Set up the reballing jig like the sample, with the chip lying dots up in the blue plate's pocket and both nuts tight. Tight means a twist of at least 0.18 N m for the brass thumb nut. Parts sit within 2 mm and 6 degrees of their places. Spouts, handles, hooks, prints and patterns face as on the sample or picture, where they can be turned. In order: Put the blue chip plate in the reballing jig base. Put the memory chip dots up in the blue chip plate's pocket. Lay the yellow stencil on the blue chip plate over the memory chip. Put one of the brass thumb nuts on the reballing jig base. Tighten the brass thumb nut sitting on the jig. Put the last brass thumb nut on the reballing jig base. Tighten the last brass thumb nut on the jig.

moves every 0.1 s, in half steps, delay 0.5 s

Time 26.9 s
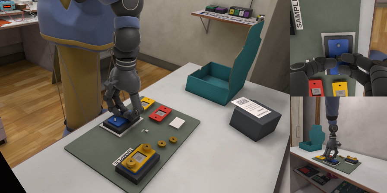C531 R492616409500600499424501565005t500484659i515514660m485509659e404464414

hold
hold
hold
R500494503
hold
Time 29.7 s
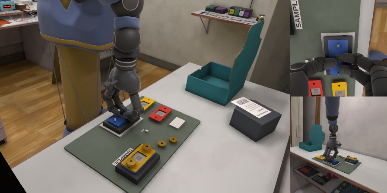C531 R492616409500600500423500564010t500482659i515517661m485512659e404464414

R500496503
R500494503i500500499m500501500
hold
R500494503
hold
hold
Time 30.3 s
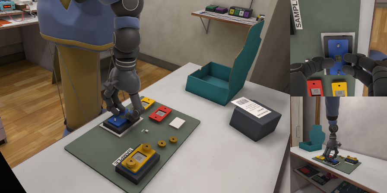C531 R492616409500600500423500564018t500479659i515520661m485519660e404464414

hold
R500494503t500494499i500507500m500507500
R500490503t500485502i500515501m500515501
R500486506500506500500t500483507i500522513m500523513
R501482507500514500500t500476518i500524518m500525518
R505480512500522500500t500473515i500527514m500527514
R510480518500526500500t500479509
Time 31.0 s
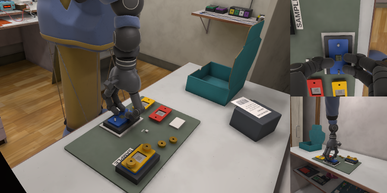C531 R492616409500600500423500564019t500478659i515520660m485519660e404464414

R515482524500530500500
R518486530500532500500
R521488534500532500500
R524492537500532500500
R527494540500534500500
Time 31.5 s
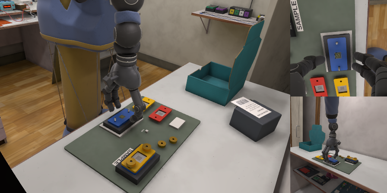C531 R492612410500600500430500571079t500449675i515550677m485551677e403463415

R524494540500536500500
R524496537499536498500
R523498536499536498500
R520498533500536500500
R518498530502536499500
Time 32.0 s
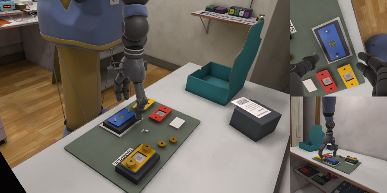C531 R498609419500600500457500590099t500438677i515560678m485560678e409461414

R516498528502536499500
R515498527500536500500
R515498524500536500500
R514500522500534500500
R510500518500532500500
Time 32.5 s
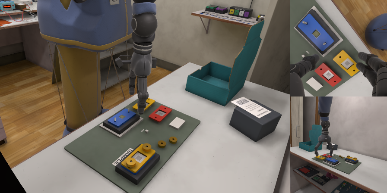C531 R504609428500600500490500599099t500438677i515560678m485560678e417461414

R509500516499532498500
R506502513500532497500
R503502510502530499500
R502502506500526500500
R501500504500522500500
